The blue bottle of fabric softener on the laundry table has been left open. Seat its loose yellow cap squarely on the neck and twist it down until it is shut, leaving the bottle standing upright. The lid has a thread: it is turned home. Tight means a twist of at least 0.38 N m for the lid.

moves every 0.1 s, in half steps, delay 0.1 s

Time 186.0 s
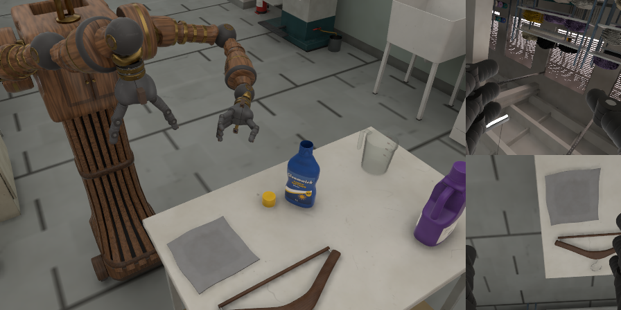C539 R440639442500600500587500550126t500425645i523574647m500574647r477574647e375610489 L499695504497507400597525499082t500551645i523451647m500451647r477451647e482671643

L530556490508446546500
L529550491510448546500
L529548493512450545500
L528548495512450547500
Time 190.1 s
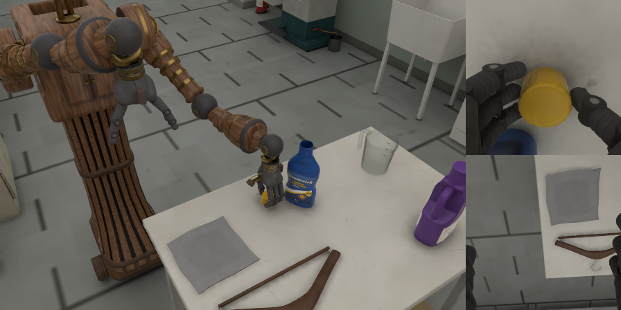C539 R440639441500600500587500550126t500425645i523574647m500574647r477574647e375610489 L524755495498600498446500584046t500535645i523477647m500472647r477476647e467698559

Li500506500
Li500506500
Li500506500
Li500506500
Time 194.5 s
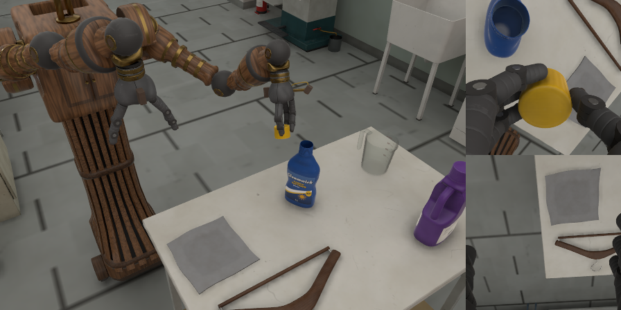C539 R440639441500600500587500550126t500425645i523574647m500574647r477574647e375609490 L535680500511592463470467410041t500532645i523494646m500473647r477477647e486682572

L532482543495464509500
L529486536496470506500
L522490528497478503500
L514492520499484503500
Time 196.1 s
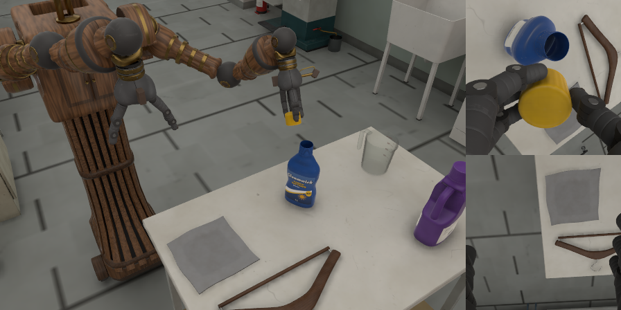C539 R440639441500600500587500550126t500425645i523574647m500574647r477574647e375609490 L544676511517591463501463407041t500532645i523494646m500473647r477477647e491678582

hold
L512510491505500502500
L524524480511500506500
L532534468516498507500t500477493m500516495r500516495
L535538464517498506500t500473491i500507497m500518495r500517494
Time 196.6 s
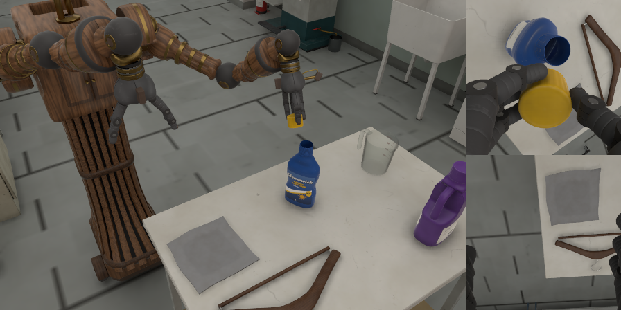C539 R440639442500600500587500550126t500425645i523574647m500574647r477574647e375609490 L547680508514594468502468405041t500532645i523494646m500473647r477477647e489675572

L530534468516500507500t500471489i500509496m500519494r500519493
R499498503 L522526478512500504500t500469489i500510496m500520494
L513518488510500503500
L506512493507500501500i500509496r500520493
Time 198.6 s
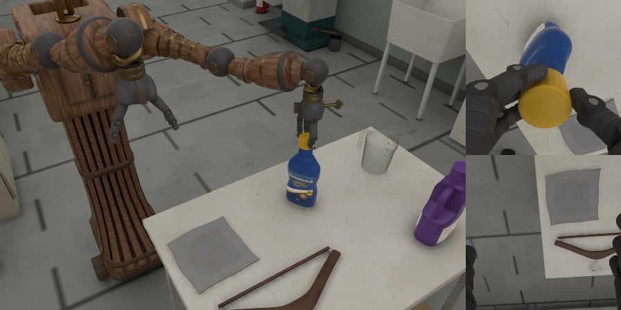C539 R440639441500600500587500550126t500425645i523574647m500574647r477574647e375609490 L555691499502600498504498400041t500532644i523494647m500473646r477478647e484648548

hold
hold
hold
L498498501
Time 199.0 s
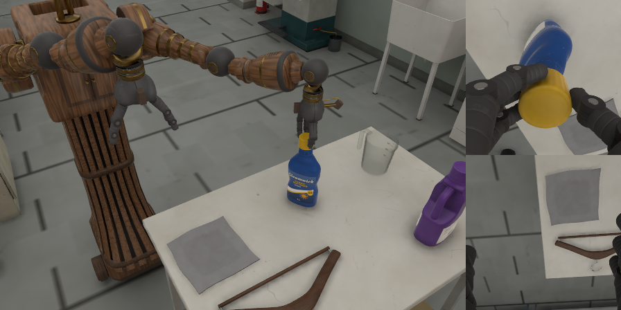C539 R440639441500600500587500550126t500425645i523574647m500574647r477574647e375609490 L555691499502600498504498400041t500532644i523494646m500473646r477478647e484648548

R498498501
hold
hold
hold
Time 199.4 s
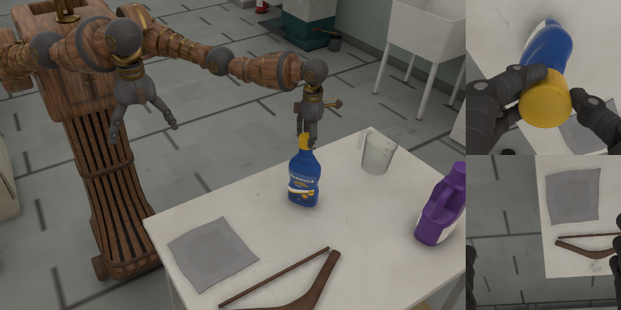C539 R440639441500600500587500550126t500425645i523574647m500574647r477574647e375609490 L555691498502600498504498400041t500532644i523494646m500473646r477478647e484647548

hold
hold
hold
Re496486506
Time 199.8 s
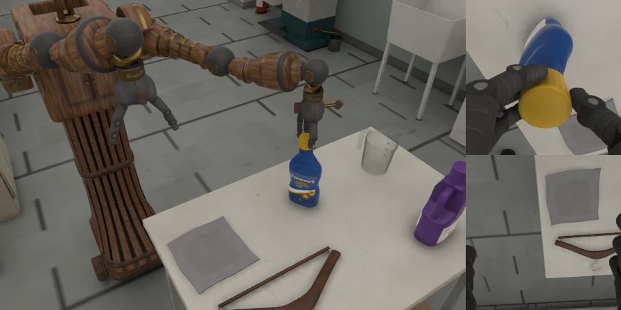C539 R440639441500600500587500550126t500425645i523574647m500574647r477574647e375609490 L555691499502600499504498400041t500532644i523494646m500473646r477478647e484647549

Re500502500
L497498499
hold
R499500498 L499500498
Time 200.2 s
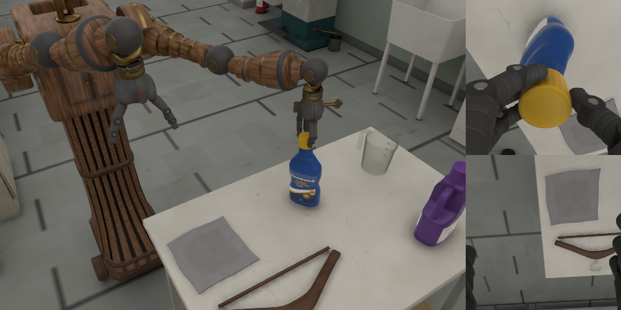C539 R440639442500600500587500550126t500425645i523574647m500574647r477574647e375609490 L555691499502600498504498400041t500532644i523494646m500473646r477478647e484647548

hold
hold
hold
Re498488505 L499498503
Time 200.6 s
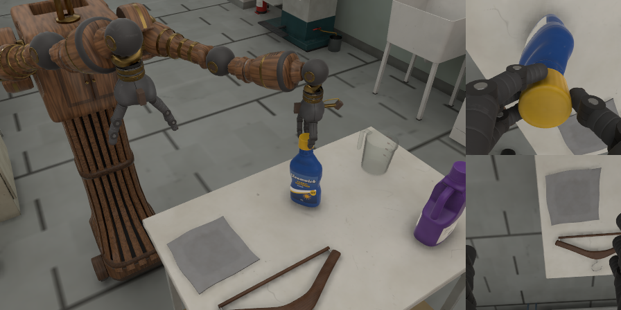C539 R440639441500600500587500550126t500425645i523574647m500574647r477574647e375609489 L555691498502600498504498400041t500532644i523494646m500473646r477478647e484647548

R501500502e501500502
L499498503
R499500503
L500498504
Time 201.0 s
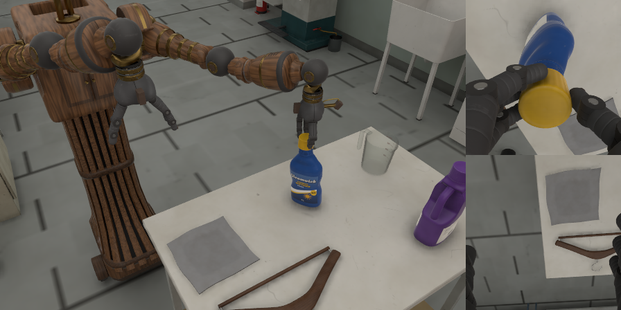C539 R440639441500600500587500550126t500425645i523574647m500574647r477574647e375609490 L554691498502600498504498400041t500532644i523494646m500473646r477478647e484647548

hold
hold
R498498501
hold
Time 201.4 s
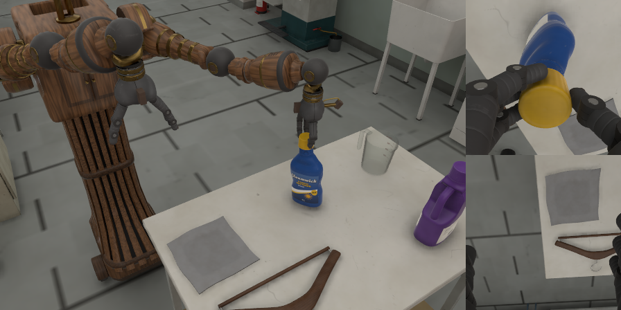C539 R440639441500600500587500550126t500425645i523574647m500574647r477574647e375609490 L555691499502600498504498400041t500532644i523494646m500473646r477478647e484648548

hold
hold
hold
hold
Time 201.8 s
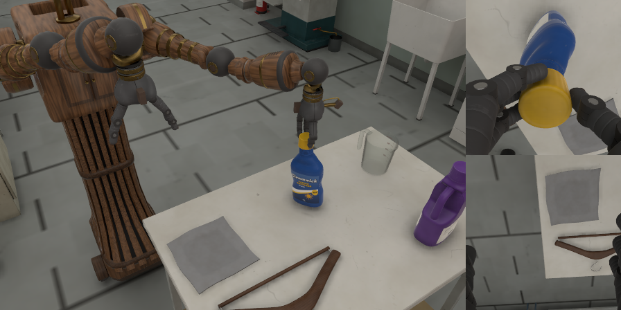C539 R440639441500600500587500550126t500425645i523574647m500574647r477574647e375609490 L555691499502600498504498400041t500532644i523494646m500473646r477478647e484648548

hold
R498498501
hold
L500500500i500503499
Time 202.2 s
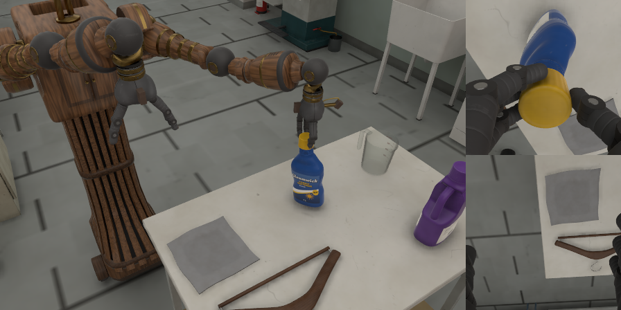C539 R440639441500600500587500550126t500425645i523574647m500574647r477574647e375609490 L555691499502600498504498400041t500532644i523494646m500473646r477478647e484648548

hold
hold
hold
R497498503e496482506
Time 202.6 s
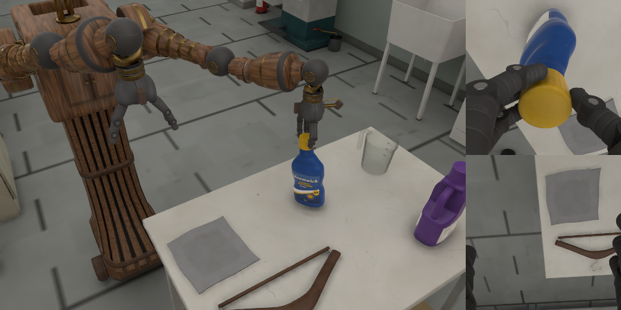C539 R440639441500600500587500550126t500425645i523574647m500574647r477574647e375609490 L555691498502600499504498400041t500532644i523494646m500473646r477478647e484647549

R497498503e500500500
Re499504498
R499502496 L499498496
Re501506497
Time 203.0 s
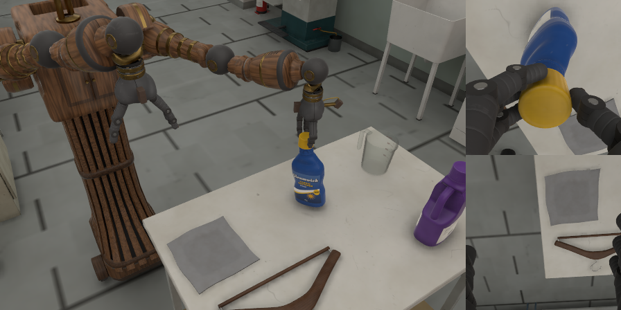C539 R440639442500600500587500550126t500425645i523574647m500574647r477574647e375609490 L555691499502600498504498400041t500532644i523494646m500473646r477478647e484646548

hold
R499498503
Re497490503
hold
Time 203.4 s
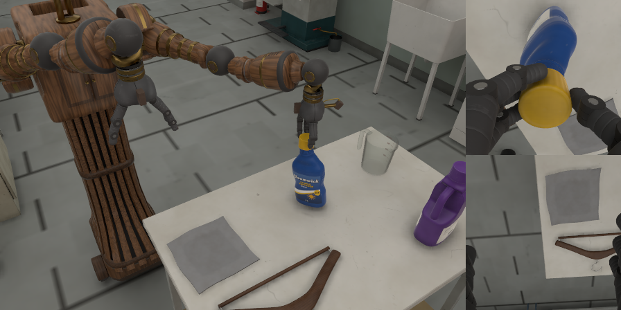C539 R440639441500600500587500550126t500425645i523574647m500574647r477574647e375609490 L555691498502600498504498400041t500532644i523494646m500473646r477478647e484647548

L498498501
R499500503e503508497
hold
hold
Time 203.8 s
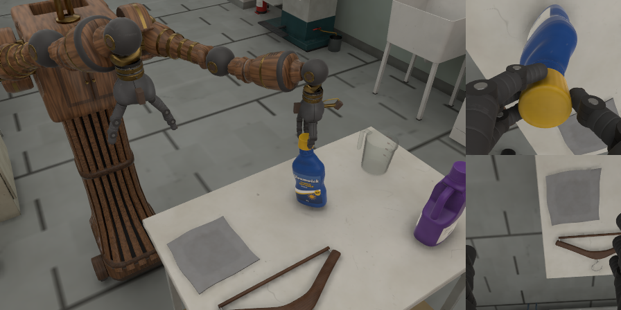C539 R440639441500600500587500550126t500425645i523574647m500574647r477574647e375609490 L554691498502600498504498400041t500532644i523494646m500473646r477478647e484647548

hold
hold
hold
hold
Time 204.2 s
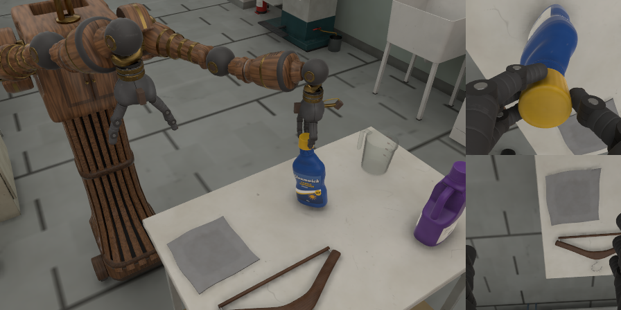C539 R440639441500600500587500550126t500425645i523574647m500574647r477574647e375609490 L555691498502600498504498400041t500532644i523494646m500473646r477478647e484647548

hold
L500500500500500494500
L498500501497500488500
L496504501499500486500t500477493m500516495r500516494
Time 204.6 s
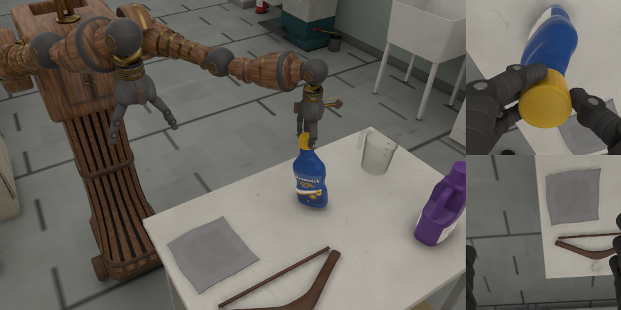C539 R440639441500600500587500550126t500425645i523574647m500574647r477574647e375609490 L555691498506600498504498400041t500532644i523494646m500473646r477478647e484654549

L494506502499500486500t500478494m500515496
L496508501498500490500
L498512501500500494500r500515495
L500512504
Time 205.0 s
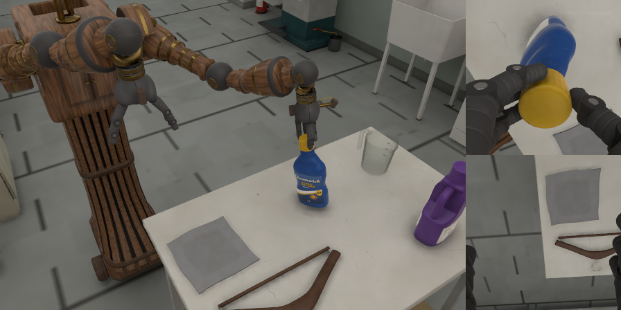C539 R440639441500600500587500550126t500425645i523574647m500574647r477574647e375608490 L555692498515599497504496400041t500532644i523494646m500473646r477478646e483664552

R499496503e503508497 L499510503
R497498499e499502498 L501504497
R499502496 L500504494500500504500
R499500496 L499502496501500508500
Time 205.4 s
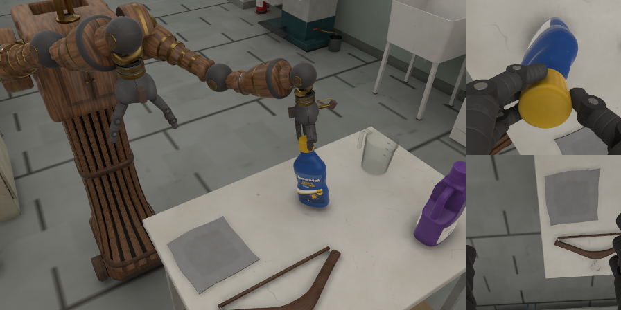C539 R440639442500600500587500550126t500425645i523574647m500574647r477574647e375608490 L555695499515599497504496400041t500532644i523494646m500473646r477478646e483664551

L497498499502500510500
L494498502503500512500
Re497480508 L493498505503500514500
R496496506e495476509 L490498508503500512500t500477493m500516495r500516494
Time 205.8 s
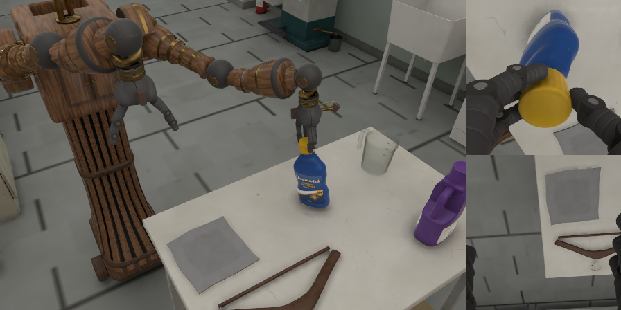C539 R440639441500600500587500550126t500425645i523574647m500574647r477574647e375609490 L555695498508600498504498400041t500532644i523495646m500473646r477478647e483659550

R499496503e504516494 L492498507502500510500r500517494
R503500501e509530490 L496498506502500510500t500473491i500504499m500518495r500519493
Lt500471489i500505498m500519494r500520492
R502500499 L498500501501500504500t500471490
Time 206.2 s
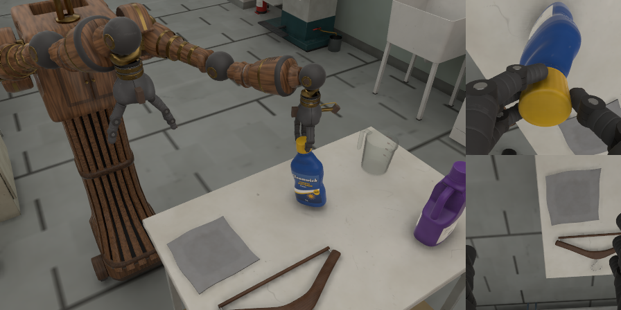C539 R440639442500600500587500550126t500425645i523574647m500574647r477574647e375610490 L553695499500600500504500400041t500532644i523495646m500473646r477478647e484650548

Lt500477493i500502500m500516496r500517494
Lt500474492i500504499m500518495r500519493
Lt500471490i500506498m500519494r500520492
Lt500477493i500503499m500517495r500517493
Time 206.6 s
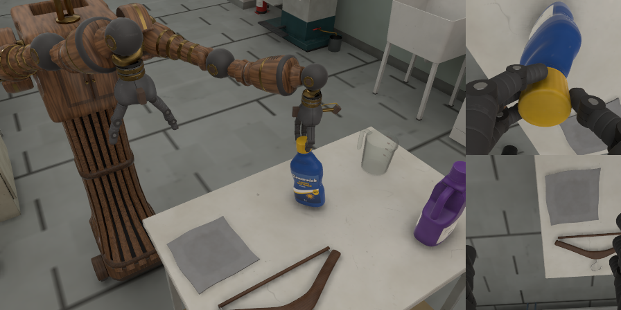C539 R440639442500600500587500550126t500425645i523574647m500574647r477574647e375610490 L553695499500600500504500400041t500532644i523495646m500473646r477477647e484649548

L497500497501502502500t500479494i500501500m500515496r500516494
R497498499 L495500498501510502500t500477493i500502499m500516495r500517493
Re496484506 L495500504501522502500t500474492i500504499m500518495r500519493
Re498494501 L495500504501538502500t500471490i500506498m500520494r500520492
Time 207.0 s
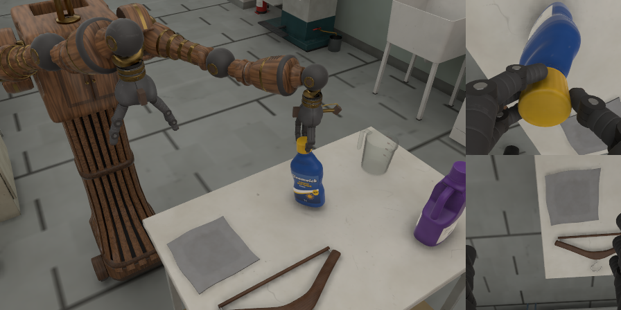C539 R440639441500600500587500550126t500425645i523574647m500574647r477574647e375610490 L553695499500600500501500400041t500532644i523494646m500473646r477477647e484649548

Re497490503 L495500498500550500500t500470489r500521492
R499502498 L495500493500562500500t500473491i500505499m500519494r500520492
L495500493501568502500t500474492i500504499m500518495r500519493
L494498496501570502500t500473491i500505499
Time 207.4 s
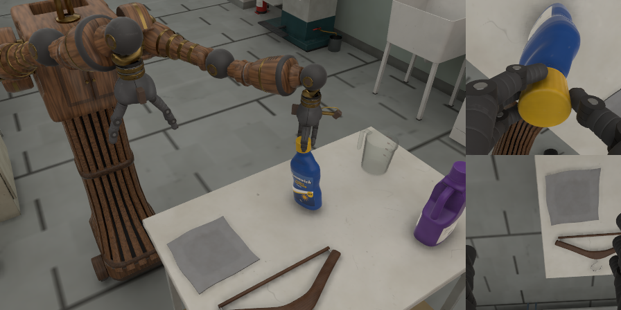C539 R440639441500600500587500550126t500425645i523574647m500574647r477574647e375607490 L553695498500600500466500406041t500532644i523494646m500473646r477477647e484649548

L494498500501572502500t500470489i500506498m500520494r500521492
L495498504500572500500t500473490i500505498m500519494r500520492
L495498504500570500500t500470489i500506498m500520494r500521492
Re504518494 L495498504500570500500
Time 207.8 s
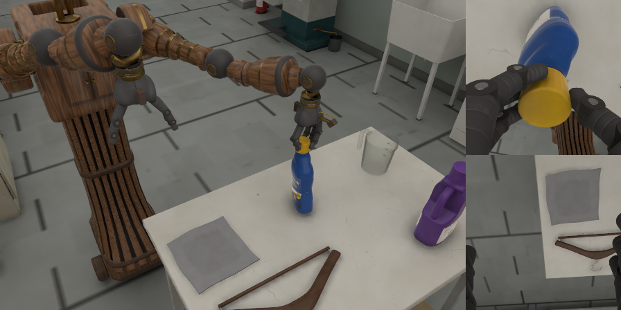C539 R440639441500600500587500550126t500425645i523574647m500574647r477574647e375607490 L552695498500600500418500442041t500532644i523495646m500473646r477478647e483651548

L494498502500570500500t500476492i500503499m500517495r500518493
L494498502502568499500t500479494i500501500m500516496r500516494
R499496503 L493498505502562499500
R499498503 L493498505500554500500
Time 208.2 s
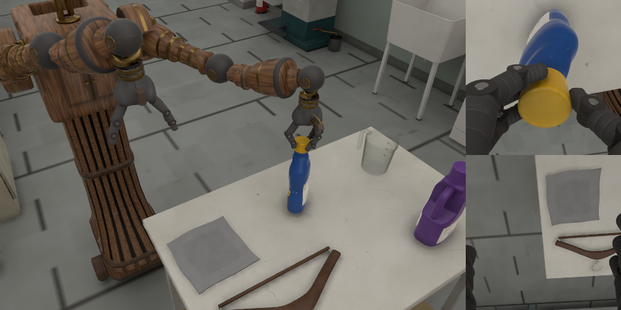C539 R440639441500600500587500550126t500425645i523574647m500574647r477574647e375609490 L551695497501600501401501484041t500532644i523494647m500473646r477477647e483654548

R501500502 L498498505501544502500
R503500501 L501500504501532502500
L501500502500522500500
L499500503500512500500
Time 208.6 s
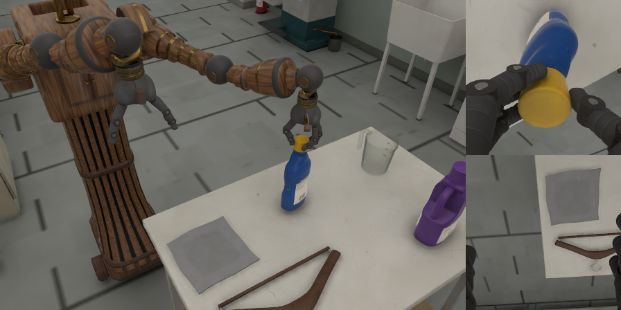C539 R440639441500600500587500550126t500425645i523574647m500574647r477574647e375610490 L550695498500600500402500520041t500532644i523494647m500473647r477477647e483655548

hold
hold
L499500498
hold
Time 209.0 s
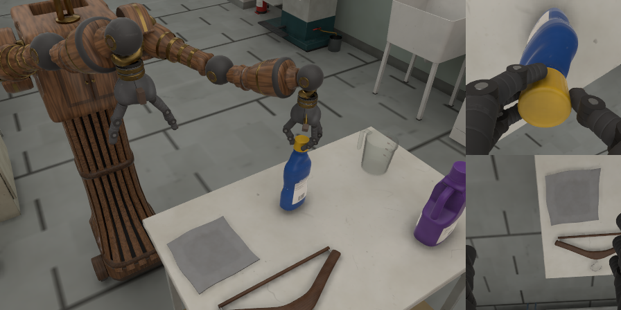C539 R440639442500600500587500550126t500425645i523574647m500574647r477574647e375610490 L550695498500600500403500523041t500532644i523494647m500473647r477477647e483656548

R500498500
L499498503t500478494i500503499m500516495r500517494
Lt500479494
hold
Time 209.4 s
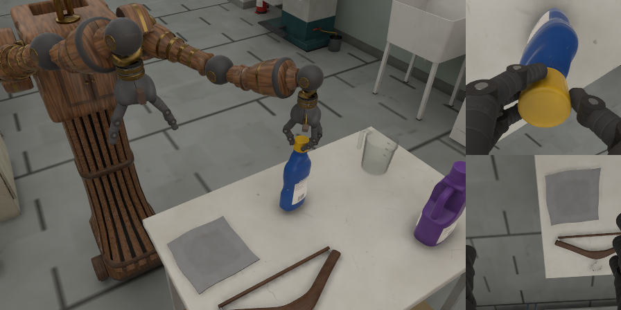C539 R440639441500600500587500550126t500425645i523574647m500574647r477574647e375610489 L550695498500600500403500523041t500532644i523494647m500473647r477477647e483656548

Li500502499
L499500498
L495500493
Re496482506 L492500490
